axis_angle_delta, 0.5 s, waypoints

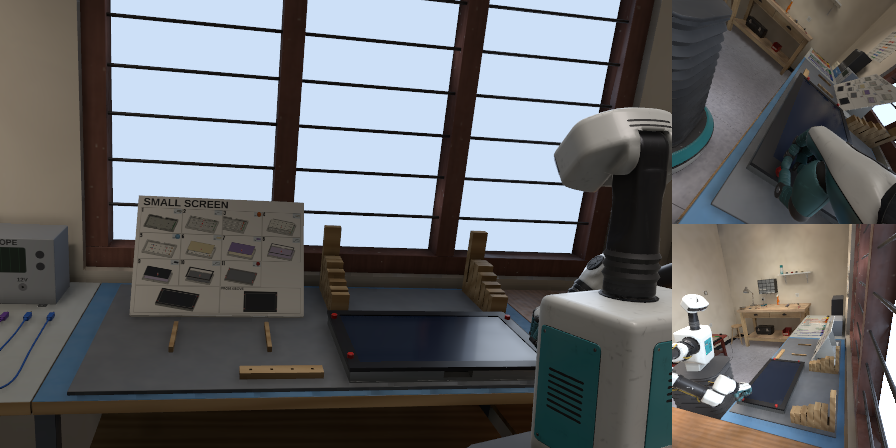R 435 -324 868, 2 4 -100, 26 96 5, 0, tips 17 40 105, 20 52 106, 6 43 74, -10 41 66, -22 39 60. Base. Camera -431 641 1433, 87 -42 -25, -41 -91 8

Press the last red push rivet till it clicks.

position: 0.0 0.0 0.1; rotation: -0.35 0.72 0.60 0.3; thumb: 0.3 1.5 -0.9; index: 0.3 -1.3 -0.8; middle: 0.0 0.0 -0.3; ring: 0.0 0.0 -0.3; little: 0.1 0.0 -0.3
base: 0.0 0.0 0.0
